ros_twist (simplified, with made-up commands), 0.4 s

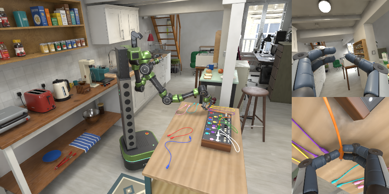R 615 -502 45, 4 -2 -100, -99 -12 -4, 3, tips 0 -9 127, 12 11 130, -12 11 130. L 502 469 448, 69 52 51, 69 -69 -22, 21, tips 0 20 130, 12 -18 131, -12 -18 131. Base. Camera -405 -1831 877, 26 88 -39, 95 -30 -5

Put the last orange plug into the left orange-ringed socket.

right_twist: {linear: {x: -0.011, y: -0.035, z: 0.126}, angular: {x: 0.00, y: 0.00, z: 0.00}}
right_gripper: {position: 0.000}
right_thumb: {thumb_x: 0.000, thumb_y: 0.000, thumb_z: 0.000}
right_index: {index_x: 0.000, index_y: 0.000, index_z: 0.000}
right_middle: {middle_x: 0.000, middle_y: 0.000, middle_z: 0.000}
left_twist: {linear: {x: 0.000, y: 0.000, z: 0.000}, angular: {x: 0.00, y: 0.00, z: 0.00}}
left_gripper: {position: 0.021}
left_thumb: {thumb_x: 0.000, thumb_y: 0.000, thumb_z: 0.000}
left_index: {index_x: 0.000, index_y: 0.000, index_z: 0.000}
left_middle: {middle_x: 0.000, middle_y: 0.000, middle_z: 0.000}
cmd_vel: {linear: {x: 0.000, y: 0.000}, angular: {z: 0.000}}
